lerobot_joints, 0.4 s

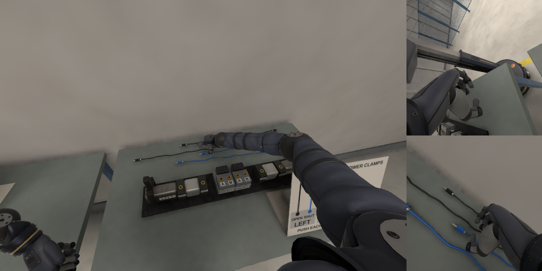R joints 64 30 -100 61 39 -28 65, 675 -202 50, 6 7 -100, 100 4 6, 16, tips 17 25 106, 17 68 107, 6 44 74, -10 40 66, -21 39 60. L joints 61 83 -96 109 -63 76 24, 279 337 153, 13 -38 -92, 95 31 0, 16, tips 17 -25 107, 17 -68 107, 6 -44 75, -9 -40 66, -21 -39 60. Torso joints 882. Base. Camera 128 -21 745, 68 -19 -71, -27 -96 0
{"right_j1.pos": 63.6, "right_j2.pos": 30.1, "right_j3.pos": -99.5, "right_j4.pos": 60.8, "right_j5.pos": 39.1, "right_j6.pos": -28.3, "right_j7.pos": 65.2, "right_grip.pos": 17, "right_thumb_x.pos": 17.1, "right_thumb_y.pos": 25.2, "right_thumb_z.pos": 106.3, "right_index_x.pos": 17.1, "right_index_y.pos": 68.5, "right_index_z.pos": 107.3, "right_middle_x.pos": 6.1, "right_middle_y.pos": 43.6, "right_middle_z.pos": 74.2, "right_ring_x.pos": -9.6, "right_ring_y.pos": 40.4, "right_ring_z.pos": 66.2, "right_little_x.pos": -21.2, "right_little_y.pos": 39.2, "right_little_z.pos": 59.9, "left_j1.pos": 61.1, "left_j2.pos": 82.9, "left_j3.pos": -95.6, "left_j4.pos": 109.3, "left_j5.pos": -62.9, "left_j6.pos": 75.8, "left_j7.pos": 23.8, "left_grip.pos": 17, "left_thumb_x.pos": 16.9, "left_thumb_y.pos": -24.9, "left_thumb_z.pos": 106.9, "left_index_x.pos": 17.3, "left_index_y.pos": -68.2, "left_index_z.pos": 107.3, "left_middle_x.pos": 6.1, "left_middle_y.pos": -43.6, "left_middle_z.pos": 74.6, "left_ring_x.pos": -9.5, "left_ring_y.pos": -39.9, "left_ring_z.pos": 66.2, "left_little_x.pos": -21.3, "left_little_y.pos": -38.9, "left_little_z.pos": 60.2, "t1.pos": 881.6, "forward.pos": 0.0, "left.pos": 0.0, "turn_left.pos": 0.0}

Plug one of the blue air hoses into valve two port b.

{"right_j1.pos": 62.7, "right_j2.pos": 29.0, "right_j3.pos": -97.4, "right_j4.pos": 59.4, "right_j5.pos": 42.9, "right_j6.pos": -30.9, "right_j7.pos": 67.9, "right_grip.pos": 17, "right_thumb_x.pos": 17.1, "right_thumb_y.pos": 25.4, "right_thumb_z.pos": 106.3, "right_index_x.pos": 17.0, "right_index_y.pos": 68.5, "right_index_z.pos": 107.3, "right_middle_x.pos": 6.1, "right_middle_y.pos": 43.7, "right_middle_z.pos": 73.7, "right_ring_x.pos": -9.7, "right_ring_y.pos": 39.9, "right_ring_z.pos": 65.4, "right_little_x.pos": -20.8, "right_little_y.pos": 38.4, "right_little_z.pos": 59.4, "left_j1.pos": 60.9, "left_j2.pos": 82.9, "left_j3.pos": -95.8, "left_j4.pos": 109.6, "left_j5.pos": -64.7, "left_j6.pos": 76.4, "left_j7.pos": 24.0, "left_grip.pos": 17, "left_thumb_x.pos": 17.5, "left_thumb_y.pos": -24.3, "left_thumb_z.pos": 106.6, "left_index_x.pos": 17.3, "left_index_y.pos": -68.3, "left_index_z.pos": 107.3, "left_middle_x.pos": 6.1, "left_middle_y.pos": -43.7, "left_middle_z.pos": 74.9, "left_ring_x.pos": -9.5, "left_ring_y.pos": -39.8, "left_ring_z.pos": 66.1, "left_little_x.pos": -21.2, "left_little_y.pos": -38.8, "left_little_z.pos": 60.2, "t1.pos": 881.6, "forward.pos": 0.1, "left.pos": 0.0, "turn_left.pos": 0.0}
